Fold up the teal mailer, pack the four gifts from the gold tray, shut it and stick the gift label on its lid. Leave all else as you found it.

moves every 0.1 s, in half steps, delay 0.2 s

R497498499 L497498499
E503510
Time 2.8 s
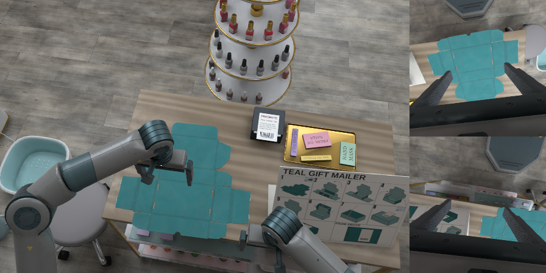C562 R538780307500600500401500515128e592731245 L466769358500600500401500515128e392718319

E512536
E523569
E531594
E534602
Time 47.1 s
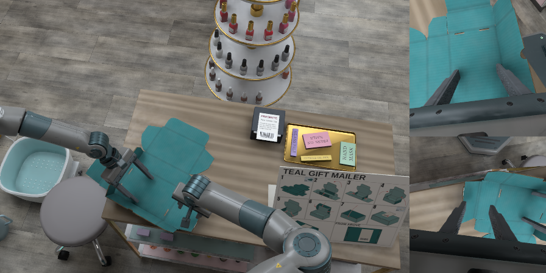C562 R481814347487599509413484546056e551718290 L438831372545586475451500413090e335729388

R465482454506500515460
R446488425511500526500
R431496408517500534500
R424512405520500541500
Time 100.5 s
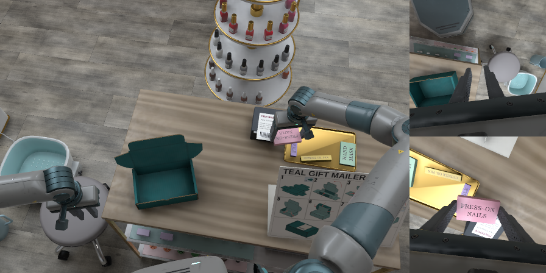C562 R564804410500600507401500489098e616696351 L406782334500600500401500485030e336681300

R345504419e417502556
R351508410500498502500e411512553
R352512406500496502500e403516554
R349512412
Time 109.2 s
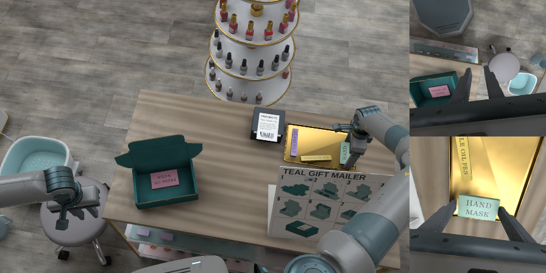C562 R630831406507600499521500598102e627713338 L406782334500600500401500485030e336681300

hold
R498494498
R498476498500500500491
R498452498
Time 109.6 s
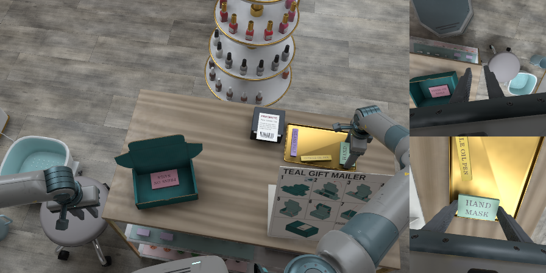C562 R629831406507600498521500598094e627713338 L406782334500600500401500485030e336681300

R496428499
R492412498
R488412500
R485422501
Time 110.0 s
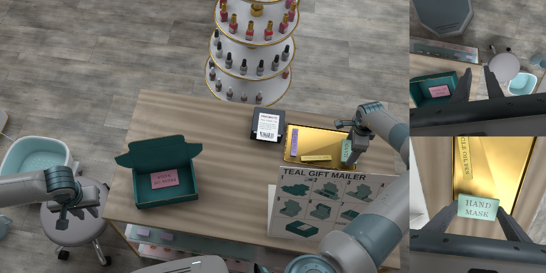C562 R629824406507600499520500598094e629710336 L407782334500600500401500485030e336681300

R488448500e505476495
Re500486502
R496488497
hold
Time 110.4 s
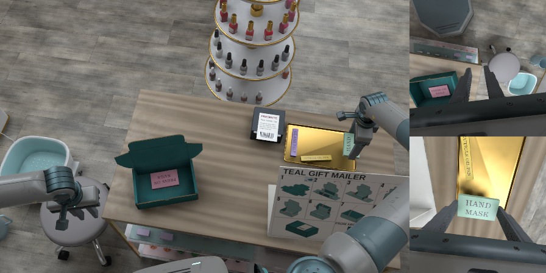C562 R628813407507600499520500598094e632704333 L406782334500600500401500485030e336681300

hold
hold
R468490497502490498500
R433486497502478498500
R389480494500464498500
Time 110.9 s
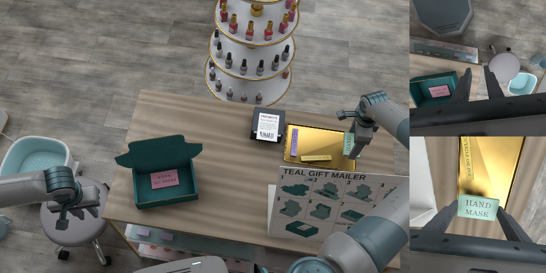C562 R627812407506600498520500598094e632703333 L407782334500600500401500485030e336682300

R357476491500454500500
R336474491498446500500e469486541
R326474491500442502500e461486549
R322476492500440502500e451486559
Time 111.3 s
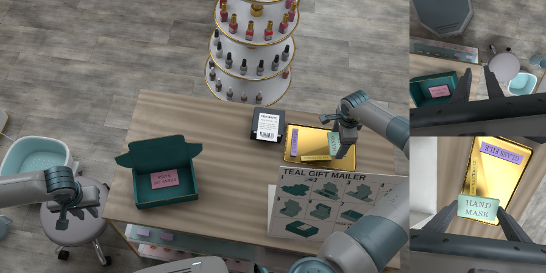C562 R610809406508600501500499600094e631702334 L406782334500600500401500485030e336682300

R322480492500440502500
R322482494500442500500
R322482494500442500500
R321488488498440500500e415498576
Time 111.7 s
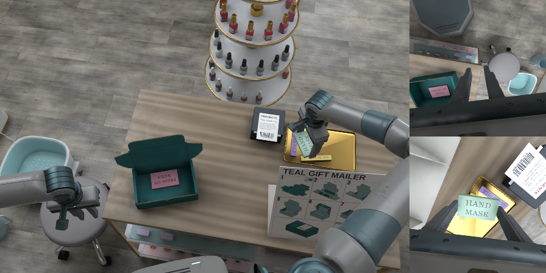C562 R578806405507600503463500593094e622700345 L406782334500600500401500485030e336682300

R322492480500440500500e407498577
R328498463500440500500e406502571
R332502445500442500500e409502563
R337506428500442502500
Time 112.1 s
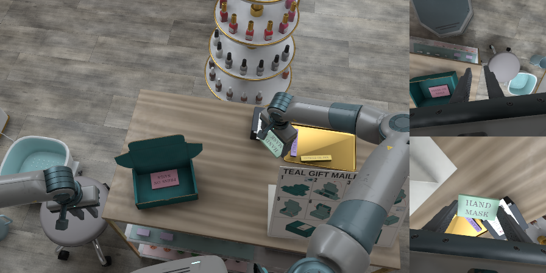C562 R552804404506600505438500578094e612699354 L406782334500600500401500485030e336681300

R341510418500442502500
R344512417498442502500
R343514421500442500500e379516555
R336514436500444500500
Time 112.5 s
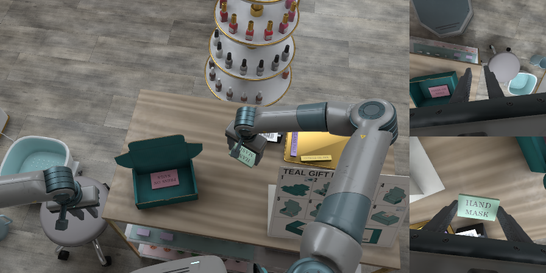C562 R522806391504600507413500550094e593701366 L406782334500600500401500485030e336682300

R330512451500446500500
R328510465500448500500
R326506474500448502500
R324508482500448502500e339518520
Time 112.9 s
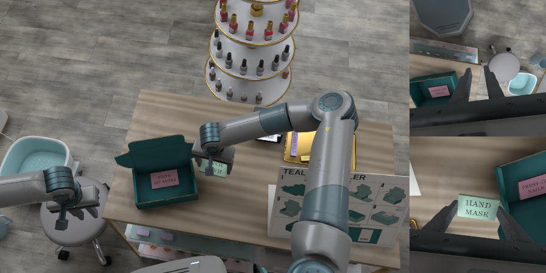C562 R499808383503600507403501525094e576703373 L406782334500600500401500485030e336681300

R329514489500448502500e339520510
R347530499500456502500
R374548509502466502500
R418570512502478502500
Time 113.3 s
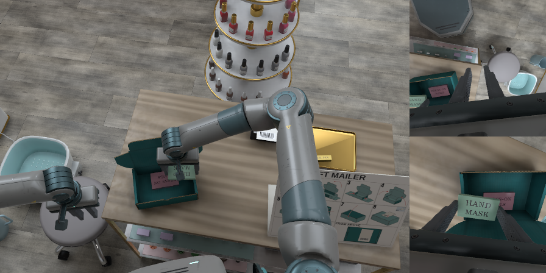C562 R470811381501600507400501495094e550706377 L406782334500600500401500485030e336681300

R460584508
R489578504
R502562500502500500510
R504536501502500500508
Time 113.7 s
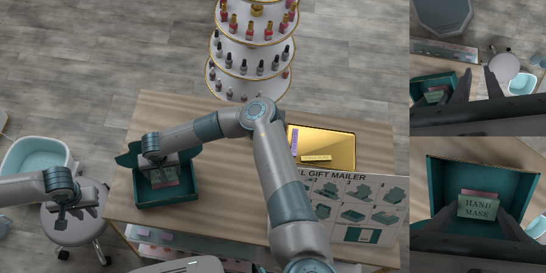C562 R456822382500600507401501483094e533714375 L406782334500600500401500485030e336681300

hold
hold
R502500498
hold
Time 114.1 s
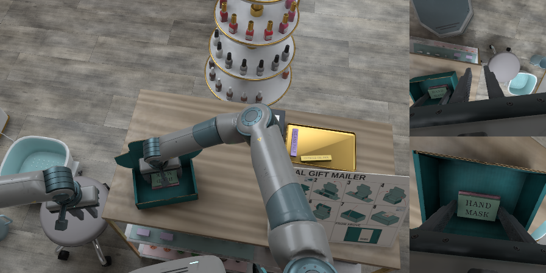C562 R456828382500600507401501483102e531720374 L406782334500600500401500485030e336681300

hold
hold
hold
R506498499
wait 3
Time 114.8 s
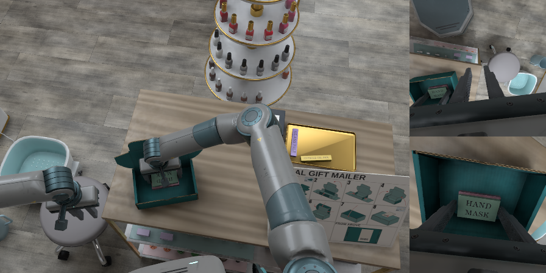C562 R457828382500600507401501483102e532720374 L406782334500600500401500485030e336681300

hold
R502468498
R507436497
R527404497500502500500
R556394495
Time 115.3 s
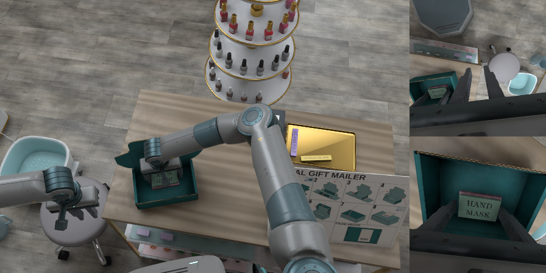C562 R457828382500600507401501483102e532719374 L406782334500600500401500485030e336681300

R598410498498508500500
R636438505496512501500e629446506
R663464511496514501500
R673480515496514501460
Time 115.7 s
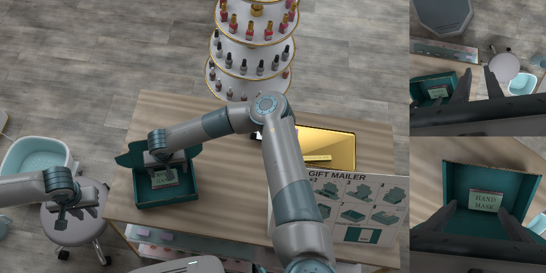C562 R464812382500600508401501484102e542708377 L406782334500600500401500485030e336681300

R676486518496514499460
R675490522496514499460
R674490526496514499467e646480456
R671490531496514499500e639480449
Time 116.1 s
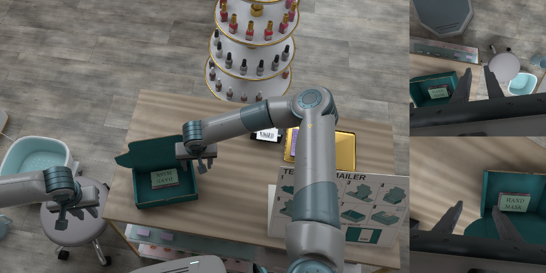C562 R491808385499600506400499492062e568703375 L406782334500600500401500485030e336681300

R670490539496514499500e628482445
R669490543496514499500e618486441
R668492549496514499500e609488439
R667492553496516499500e596490440
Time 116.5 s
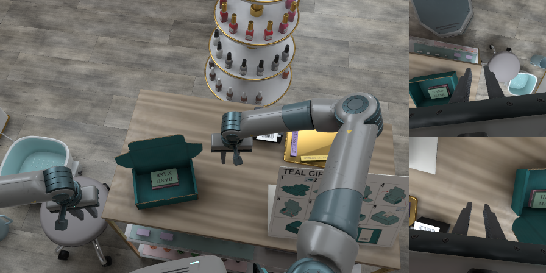C562 R522806391499600504400499501029e597699365 L406782334500600500401500485030e336681300

R666494559498514500500e581498443
R662498564498514500500e565498452
R657504571498512500500e546506463
R652514576498512498500
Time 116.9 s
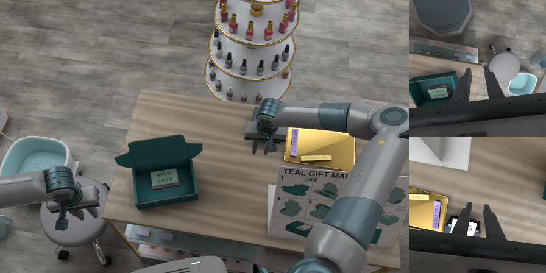C562 R546805399499600502400499508029e609698357 L406782334500600500401500485030e336682300

R639532580498512498500
R620552574498510498500
R582566556
R544568534502504498500
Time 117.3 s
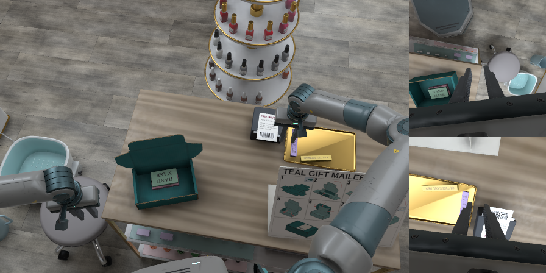C562 R570807412499600500401499515029e616699351 L406782334500600500401500485030e336681300

R518550514
R504528503
hold
hold
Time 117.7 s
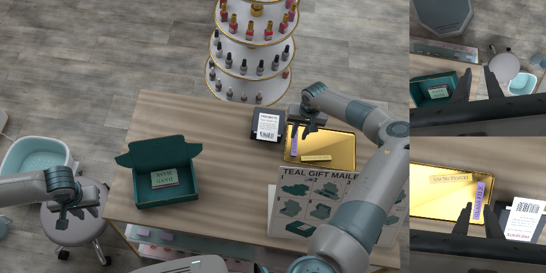C562 R581818419500600499402500518029e613706353 L406782334500600500401500485030e336681300

R498498498500500500500
hold
hold
hold
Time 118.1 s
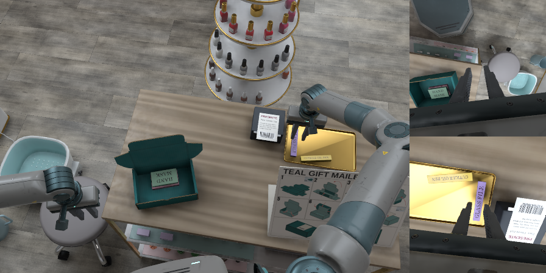C562 R581819419500600500402500518029e613707353 L406782334500600500401500485030e336681300

hold
hold
R496498497
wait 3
R498496498
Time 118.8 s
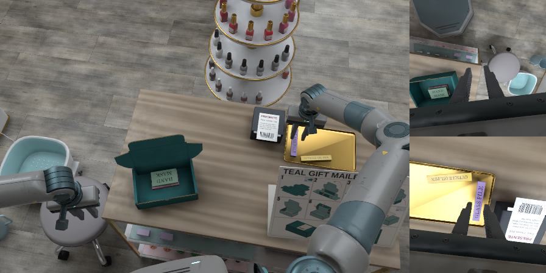C562 R581820419500600500402500518029e613707353 L406782334500600500401500485030e336681300

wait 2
R498516500
R496536501500498500500
R496548501
R496546499
R498542500
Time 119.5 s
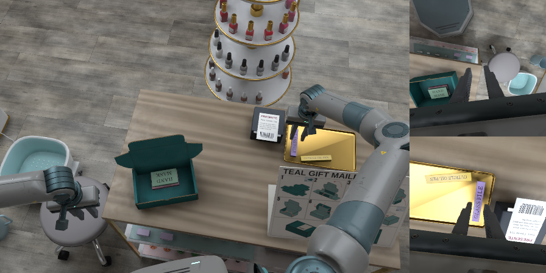C562 R580823419500600499402500518029e611710354 L406782334500600500401500485030e336681300

R498536498
R500524498502500498500
hold
hold
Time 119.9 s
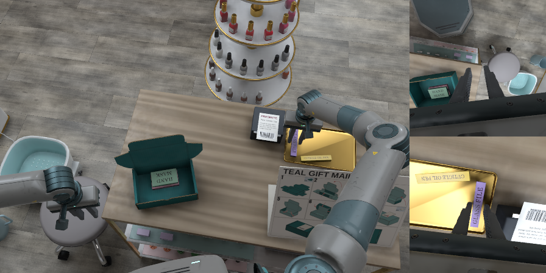C562 R580830419500600499402500517029e608714355 L406782334500600500401500485030e336681300

R498500498500500500485
hold
hold
hold
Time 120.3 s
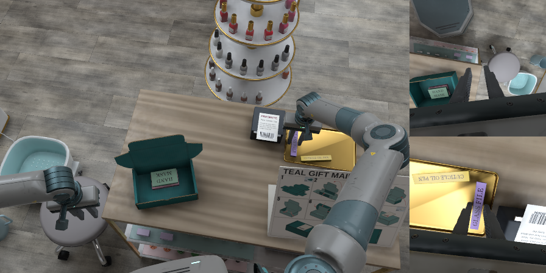C562 R580831420500600500402500517021e608714355 L406782334500600500401500485030e336681300

R500494498500500500491e495492503
R501476496
R500450498
R501422496
R501404494
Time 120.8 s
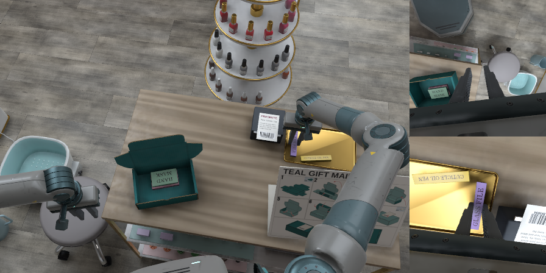C562 R580831420500600500402500517021e608713356 L406782334500600500401500485030e336681300

R499404494
R500416492
R499444494
hold
